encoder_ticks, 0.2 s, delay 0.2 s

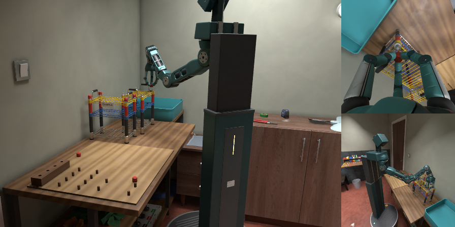R joints -17 57 82 -26 -105 -153, 626 118 299, 0 0 -100, -91 42 0, 15, tips 0 -15 151, 13 8 151, -15 9 152. Torso joints 661. Base. Camera -1275 882 603, 87 -42 -24, -43 -90 2
1855,2692,2981,1749,855,313,15,0,-15,151,13,8,151,-15,9,152,661,0,0,2048

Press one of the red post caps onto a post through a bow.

1872,2682,2984,1759,865,305,18,-1,11,135,-18,-7,127,18,-12,124,661,0,0,2048
